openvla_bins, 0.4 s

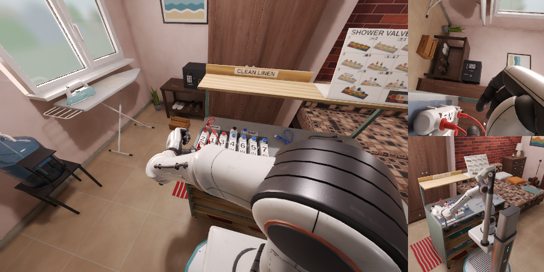R -67 40 731, 64 0 77, -59 -64 49, 16, tips 25 40 155, 24 94 157, 9 61 105, -14 57 94, -30 56 84. Base. Head 14 43. Camera 1541, 0 -73 -69

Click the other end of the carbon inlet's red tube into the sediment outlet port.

117 128 116 128 128 128 29 128 128 128 128 128 128 128 128 128 128 128 128 128 128 128 128 128 128 128 128
